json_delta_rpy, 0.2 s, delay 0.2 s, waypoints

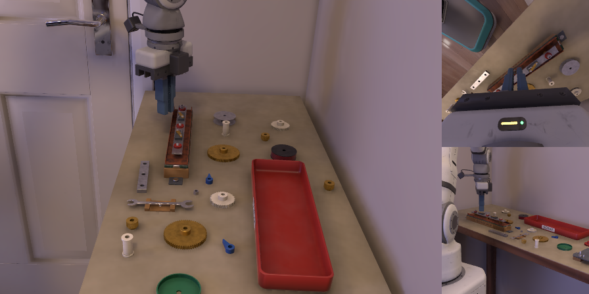R 509 159 79, 0 0 -100, 77 64 0, 7. Base. Camera 367 -687 444, 26 85 -47, 96 -27 5

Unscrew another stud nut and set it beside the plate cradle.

{"arm": {"position": {"x": -13.6, "y": 7.8, "z": -2.7}, "rotation": {"roll": 0.2, "pitch": 0.3, "yaw": -26.5}, "grip": 0.00}, "base": {"forward": 0.1, "left": 0.0, "turn_left": 0.0}}
